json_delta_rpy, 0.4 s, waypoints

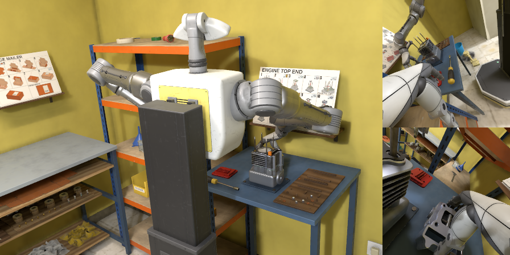R 632 38 59, 0 0 -100, 3 100 0, 104, tips 9 -11 132, 25 113 134, 7 112 135, -11 112 131. L 312 360 117, 0 0 -100, -30 95 0, 74, tips 9 10 133, 16 -112 134, 6 -47 81, -11 -43 72. Base. Camera -934 -777 817, 73 61 -31, 62 -78 -8

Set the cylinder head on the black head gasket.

{"right": {"position": {"x": -29.1, "y": -11.2, "z": 154.6}, "rotation": {"roll": 0.1, "pitch": -0.2, "yaw": 0.0}, "grip": 0.88, "thumb": {"thumb_x": -2.9, "thumb_y": 31.0, "thumb_z": 2.2}, "index": {"index_x": -1.0, "index_y": -17.9, "index_z": 3.9}, "middle": {"middle_x": -1.0, "middle_y": -12.0, "middle_z": 1.0}, "ring": {"ring_x": 1.0, "ring_y": -7.3, "ring_z": 2.0}}, "left": {"position": {"x": -0.5, "y": -0.1, "z": 0.0}, "thumb": {"thumb_x": 0.0, "thumb_y": 0.2, "thumb_z": 0.3}, "index": {"index_x": 0.2, "index_y": -0.1, "index_z": 0.0}, "middle": {"middle_x": 0.0, "middle_y": 0.0, "middle_z": -0.1}, "ring": {"ring_x": 0.0, "ring_y": 0.0, "ring_z": -0.1}}, "base": {"forward": 0.2, "left": 0.1, "turn_left": 0.0}}
